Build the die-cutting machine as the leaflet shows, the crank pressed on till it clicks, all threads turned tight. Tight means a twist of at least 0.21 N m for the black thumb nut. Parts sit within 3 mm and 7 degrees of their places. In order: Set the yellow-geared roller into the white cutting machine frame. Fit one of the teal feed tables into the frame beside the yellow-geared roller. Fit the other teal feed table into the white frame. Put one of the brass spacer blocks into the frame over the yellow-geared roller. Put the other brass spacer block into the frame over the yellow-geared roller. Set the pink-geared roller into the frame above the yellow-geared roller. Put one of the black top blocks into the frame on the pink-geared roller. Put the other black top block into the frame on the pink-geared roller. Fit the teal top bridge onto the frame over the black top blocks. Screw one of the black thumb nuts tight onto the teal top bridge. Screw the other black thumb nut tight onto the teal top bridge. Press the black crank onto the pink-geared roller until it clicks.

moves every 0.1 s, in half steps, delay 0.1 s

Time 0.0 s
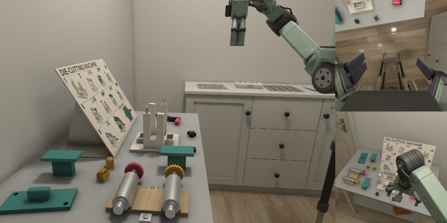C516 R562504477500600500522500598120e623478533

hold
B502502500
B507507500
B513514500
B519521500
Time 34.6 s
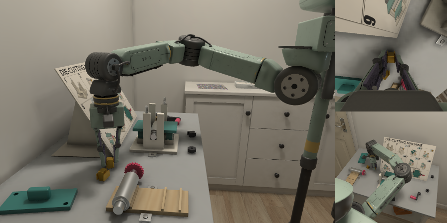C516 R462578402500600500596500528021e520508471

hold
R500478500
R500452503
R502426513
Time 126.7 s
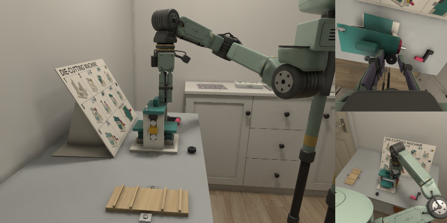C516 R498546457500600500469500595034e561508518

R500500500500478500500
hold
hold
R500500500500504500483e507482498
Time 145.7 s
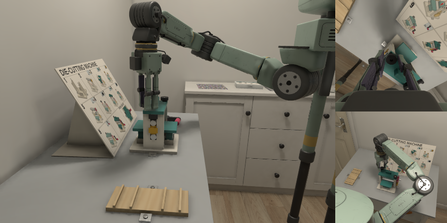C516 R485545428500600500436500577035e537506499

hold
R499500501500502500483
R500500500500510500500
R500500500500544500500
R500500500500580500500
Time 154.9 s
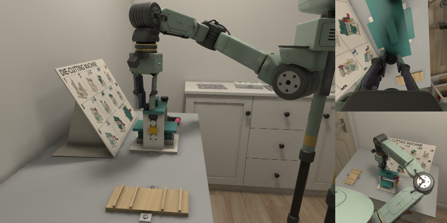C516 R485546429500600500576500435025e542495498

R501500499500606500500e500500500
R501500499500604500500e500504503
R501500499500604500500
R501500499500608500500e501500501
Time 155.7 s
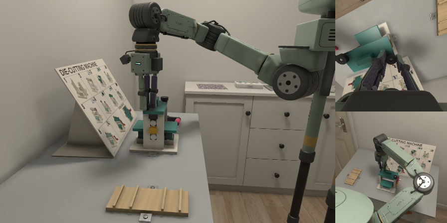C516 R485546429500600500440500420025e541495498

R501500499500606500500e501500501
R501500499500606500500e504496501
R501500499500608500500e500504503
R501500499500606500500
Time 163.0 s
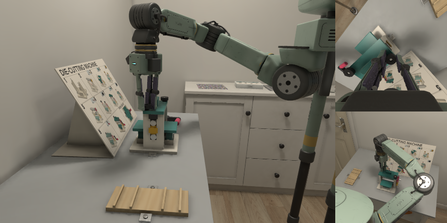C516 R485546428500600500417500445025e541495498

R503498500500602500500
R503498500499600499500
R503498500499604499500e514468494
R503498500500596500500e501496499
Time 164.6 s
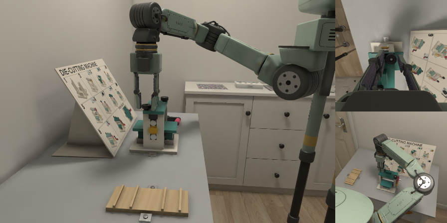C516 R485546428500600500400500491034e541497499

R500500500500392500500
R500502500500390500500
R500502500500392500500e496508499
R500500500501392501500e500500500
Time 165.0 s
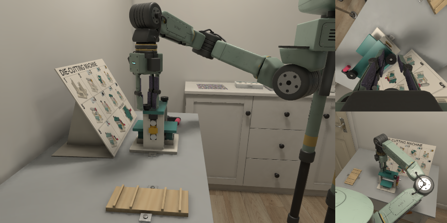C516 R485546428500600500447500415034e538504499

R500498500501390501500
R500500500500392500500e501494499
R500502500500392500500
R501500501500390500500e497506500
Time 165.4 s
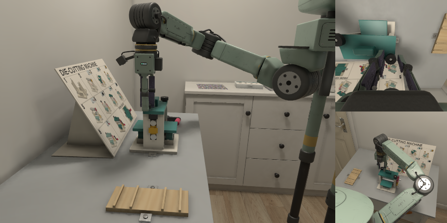C516 R485546428500600500516500401034e538504499

R500500500500392500500e500494497
R500500500500392500500
R500498500500392500500e500500500
R500500500500394500500e501494499
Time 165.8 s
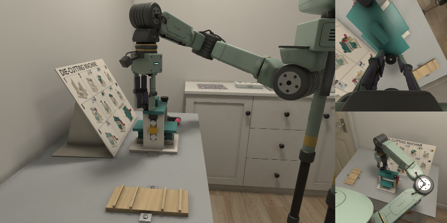C516 R485546428500600500583500445034e538504499

R500500500500394500500
R500500500500392500500e500500500
R500500500500392500500e503492500
R500500500500392500500
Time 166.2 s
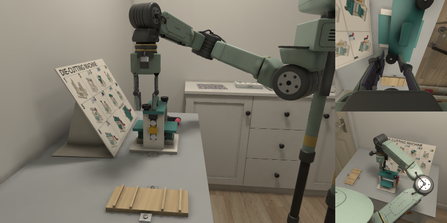C516 R485546428500600500597500523034e538504499

R500500500500390500500e501498501
R500502500500394500500
R500500500500394500500e501498501
R500500500500394500500e503494500
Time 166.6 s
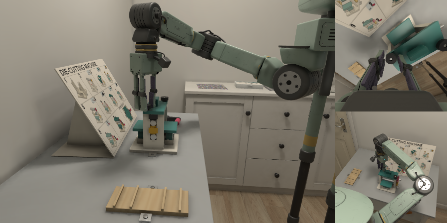C516 R485546428500600500549500587034e538504499

R500498500500392500500
R501498499500390500500e501498501
R500502500500390500500e503494500
R500500500500398500500
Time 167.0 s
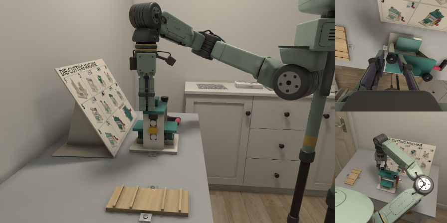C516 R485546428500600500460500592034e538504499

R500500500500436500500
hold
hold
R500500500500500500500
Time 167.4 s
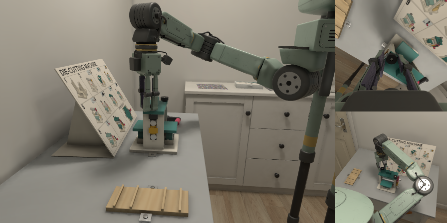C516 R485546428500600500444500583034e537506499

hold
R500500500500500500483
R500500500500502500500
R500500500500512500500
R500500500500544500500
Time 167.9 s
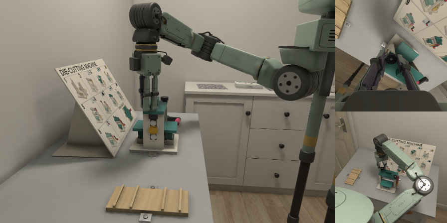C516 R485546429500600500448500585026e537506499

R501500499500578500500
R501500499500596500500
R501498499500600500500
R501498499500602500500
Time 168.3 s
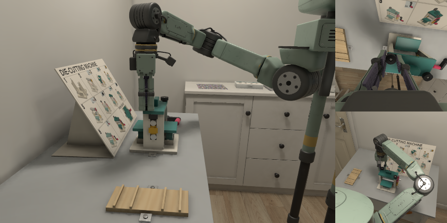C516 R485546429500600501511499599025e539501499

R501498499500604500500
R501498499500604500500
R500498497499604501500e504492501
R500498497499600501500
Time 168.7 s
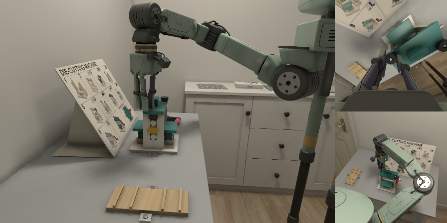C516 R485546429500600501578500562025e541496498

R500498497500602500500e499502501
R501498499500604500500
R500498500500602500500e500502500
R500498500500600500500e499508501
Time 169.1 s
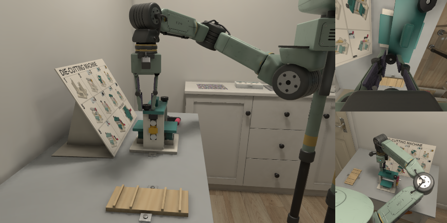C516 R485546428500600500599500490025e541495498

R500498500500604500500
R500498500500602500500e500498500
R500498500500602500500e499502501
R500498500500602500500e497508503
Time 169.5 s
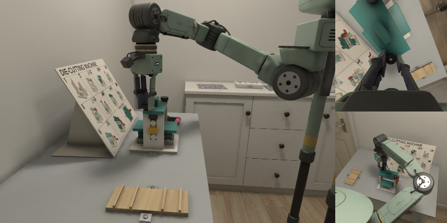C516 R485546428500600500563500422025e541495498

R500498500500602500500e500502500
R500498500500602500500e500502500
R501498501500604500500e501500501
R501498501500604500500
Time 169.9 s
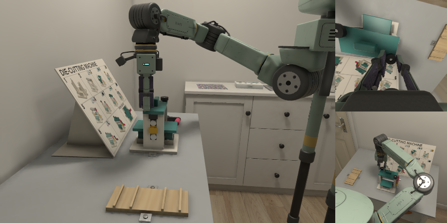C516 R485546428500600500490500401025e541496498

R503498500500600500500e500498500
R503498500500604500500e500500500
R503498500500594500500e496512502
R503498500500558500500e493518502
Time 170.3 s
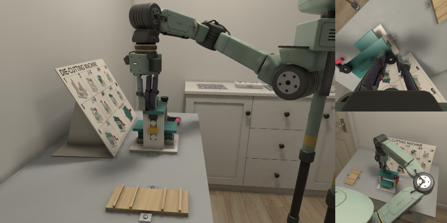C516 R485546428500600500425500434025e541496498

R503498500499522499500
hold
hold
R500500500500500500500
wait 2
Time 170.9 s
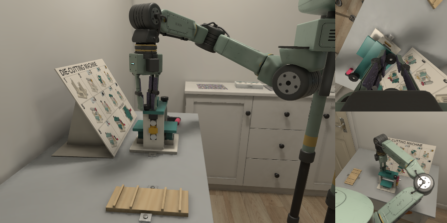C516 R485546428500600500419500442025e541497498

hold
R503498500500496500510
R503498500500488500509
R503496500500460500500
R500498500500428500500
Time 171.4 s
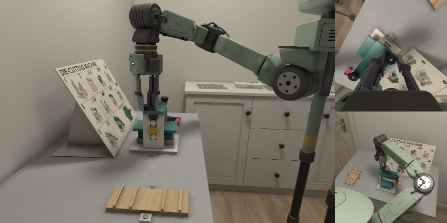C516 R485546428500600500424500435034e541498499

R500502500500414500500
R500502500500410500500
R500500500500410500500
R500500500500410500500e494510497
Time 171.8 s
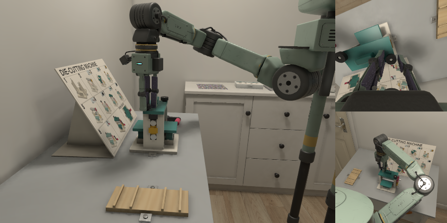C516 R485546428500600500479500402034e538504499

R499500499500410500500e499500499
R500498500501406501500
R500500500501408501500e499506501
R500502500500408500500e503492500
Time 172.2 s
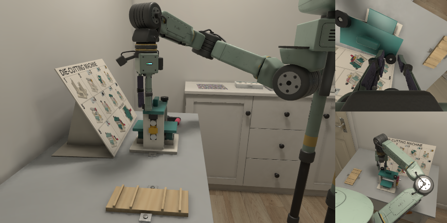C516 R485546428500600500546500411034e538504499

R500500500500408500500
R500498500500416500500
R500500500500446500500
hold
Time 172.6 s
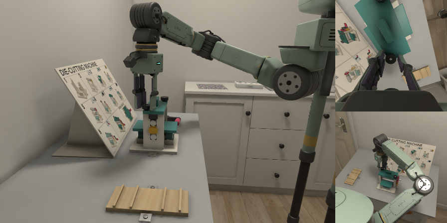C516 R485546428500600500590500457034e537506499

hold
hold
R500500500500502500483
R500500500500508500500
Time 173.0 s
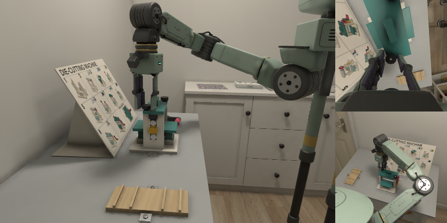C516 R485546428500600500591500459033e537506499

R500500500500524500500
R500500500500540500500
R500500500500550500500
R500500500500552500500
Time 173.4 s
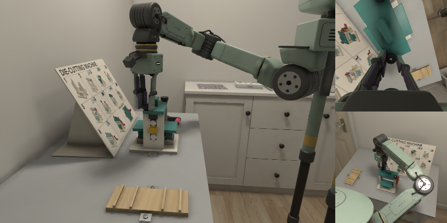C516 R485546428499600500577500436026e538504499

R501500501500542500500
R501500501500532500500
R501500501500528497500
R501500501500526497500
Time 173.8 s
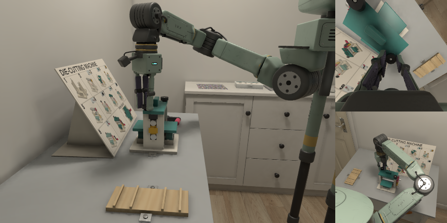C516 R485546428500600500556500417025e539501499

R503500500500526500500
R503500500500526500500
R503500500501526499500
R503500500501526499500
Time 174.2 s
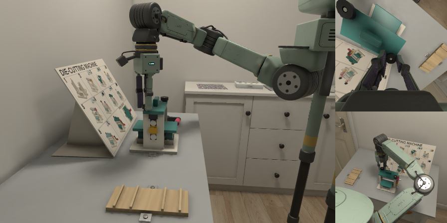C516 R485546428499600500539500408025e540499499

R504500501499520499500
R504500501499512499500
R504500501501510499500
R503500500501510499500
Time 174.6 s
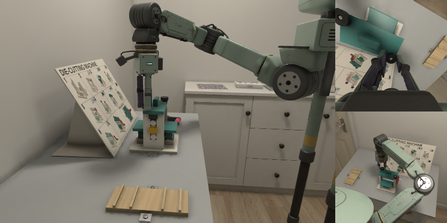C516 R485546428499600500529500404025e540498499

R503500500500510497500
R500500500500500500500
hold
hold
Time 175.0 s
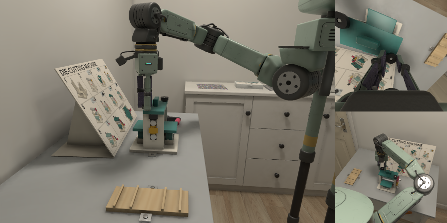C516 R484546428499600500527500404025e540498499

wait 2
R500500500500500500500
R500500500500512500500
R500500500500528500500
R500500500500536500500
R500500500500536500500
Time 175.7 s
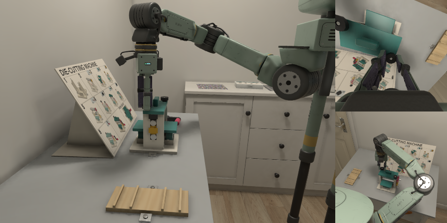C516 R484546428499600500515500401025e541497498

R501500499500524500500
hold
R500500500
hold
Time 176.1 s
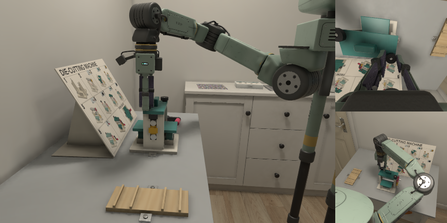C516 R485546429499600500503500400026e541496498

R500500500500502500510
R500500500500502500508
hold
hold
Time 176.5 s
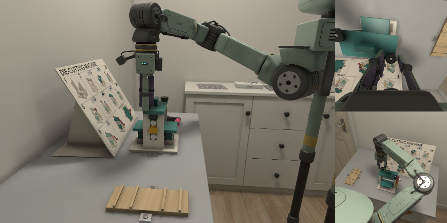C516 R485546429499600500502500400034e541495498

R500496500
R500478500
R501460501500500500512
R506450511
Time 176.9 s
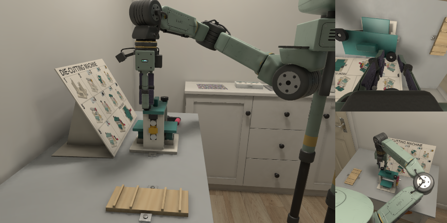C516 R485541429499600500502500400034e542493498

R511450526500496500500
R517468544500476500500
R523490561499456499500
R530504578500446497500
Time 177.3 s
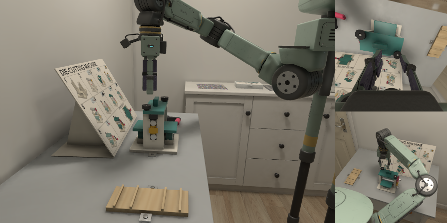C516 R489535440499600499524500403046e548493503

R536508592501442499500
R538510593500444500500e567528557
R538510596500444500500e575518551
R539510597501442499500e582506544
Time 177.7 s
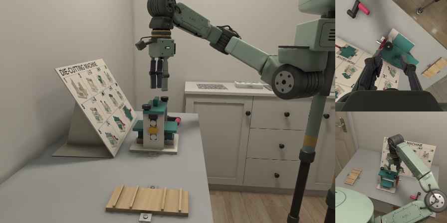C516 R497536458499600499559500419046e563500516

R538510596501442499500e580506537
R539510597501442499500e584504532
R538512593501442499500e582502525
R533518580503438500500e572496516
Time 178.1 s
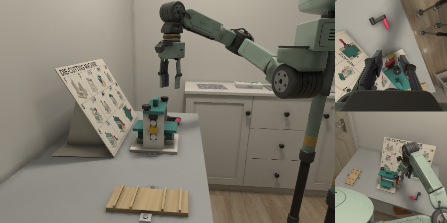C516 R505539479500600499587500451046e581501523

R529528572503438500500e560514517
R525550562501458499500e555516514
R518574551500482500500e550514510
R512590532e532524510
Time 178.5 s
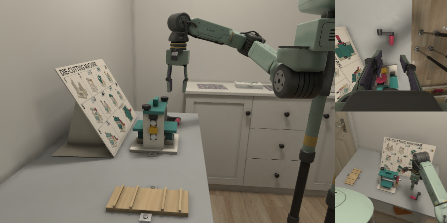C516 R511550493500600500598500481046e594504526

R506594514
R502584504500500500500
R500568500
R500546500
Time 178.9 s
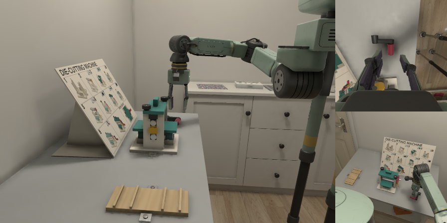C516 R512568495500600500598500481046e596512528

R500528500
R500514500
R500510500
hold
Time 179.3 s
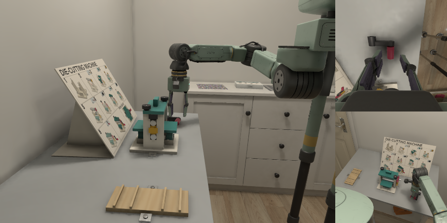C516 R512572495500600500598500481046e596514528

hold
hold
R499514499
R499528499
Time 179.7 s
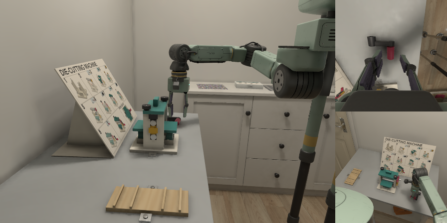C516 R512574495500600500598500481046e596515529

R499534499
R499530501500500500466
R499520501
R500514500
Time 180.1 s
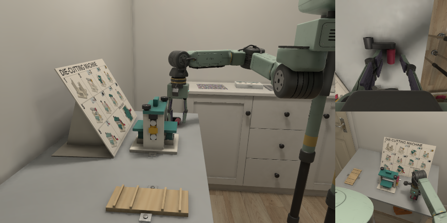C516 R511580495500600500598500481040e595518529

hold
hold
hold
hold
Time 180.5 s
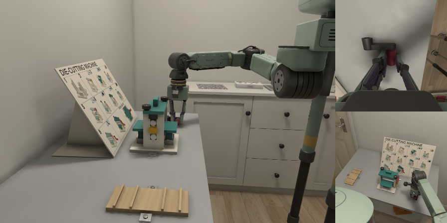C516 R511581495500600500598500481021e595518529

hold
hold
R496480499
R491462498500504500500
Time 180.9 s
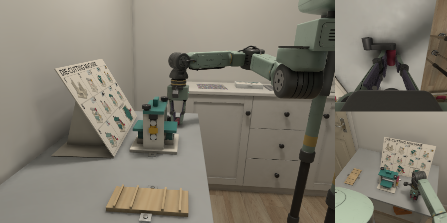C516 R511579495500600500598500481021e595517529

R488468495501526499500
R487482496501552499500
R483488495500562500500
R480486493499566501500
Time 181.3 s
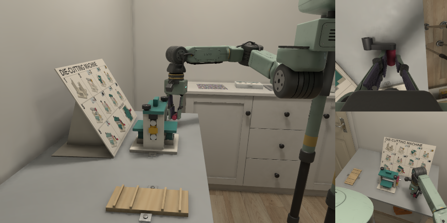C516 R508574494500600500587500451021e591512528

R478486491500566500500
R475488491500566500500
R477488490501566501500
R480488493501566501500
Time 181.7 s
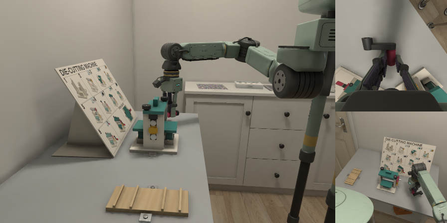C516 R503571492500600500552500415021e586508526

R480486493500566500500
R478486491500566500500
R475486491500568500500
R475486491500568500500
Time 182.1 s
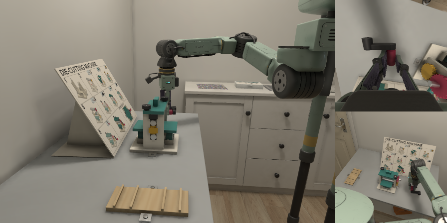C516 R497568490500600500497500400021e582503524

R478486491499566501500
R478488491500568500500
R478488491500568500500e474502493
R477486493501568501500e477516498
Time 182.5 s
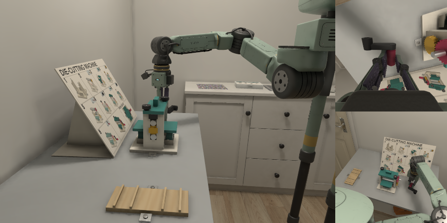C516 R493565488500600500454500411021e577500521

R477486493500566500500e478504494
R478486491500566500500
R477488490500566500500e478496491
R478488491500566500500e477510496
